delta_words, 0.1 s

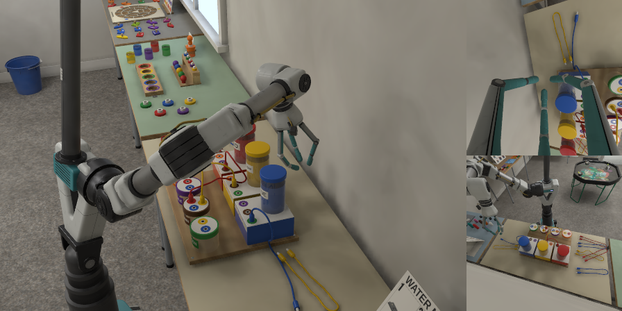R 172 858 1296, 29 95 7, -90 24 37, 28, tips 0 -20 199, 18 10 199, -18 10 199. Base. Camera 1224, -2 54 84, 100 3 0

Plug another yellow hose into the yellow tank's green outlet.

R left 2 down 29 near 3 tipnear 1 ccw 9 tipleft 1 close 1t500500500i500499500m500500500
